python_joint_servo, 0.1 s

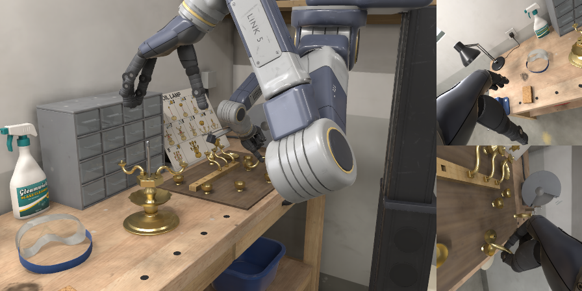R joints 48 74 -127 100 59 -107 125, 296 -334 102, -55 -18 -82, 32 -95 -1, 0, tips 15 36 124, 16 54 125, 7 45 63, -10 42 56, -22 42 51. L joints -92 -66 147 123 82 -115 15, 322 373 413, 0 0 -100, -100 0 0, 96, tips 15 12 123, 21 -106 124, 4 -106 125, -13 -107 122, -28 -104 102. Torso joints 760. Base. Camera 47 1016 536, 27 -92 -28, -96 -28 0
right.servo_j([0.837, 1.296, -2.214, 1.747, 1.035, -1.868, 2.174])
right.gripper.move(0.000)
right.move_thumb(0.015, 0.036, 0.124)
right.move_index(0.016, 0.054, 0.125)
right.move_middle(0.007, 0.045, 0.063)
right.move_ring(-0.010, 0.042, 0.056)
right.move_little(-0.022, 0.042, 0.051)
left.servo_j([-1.604, -1.157, 2.561, 2.154, 1.426, -2.000, 0.267])
left.gripper.move(0.096)
left.move_thumb(0.015, 0.012, 0.123)
left.move_index(0.021, -0.106, 0.124)
left.move_middle(0.004, -0.106, 0.125)
left.move_ring(-0.013, -0.107, 0.122)
left.move_little(-0.028, -0.104, 0.102)
torso.move(0.760)
base.move(0.000, 0.000, 0.000)

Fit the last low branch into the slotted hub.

right.servo_j([0.608, 1.375, -2.207, 1.829, 1.148, -1.860, 2.276])
right.move_thumb(0.017, 0.052, 0.118)
right.move_index(0.019, 0.039, 0.118)
right.move_ring(-0.011, 0.042, 0.057)
right.move_little(-0.021, 0.041, 0.051)
left.servo_j([-1.603, -1.157, 2.562, 2.153, 1.427, -2.001, 0.266])
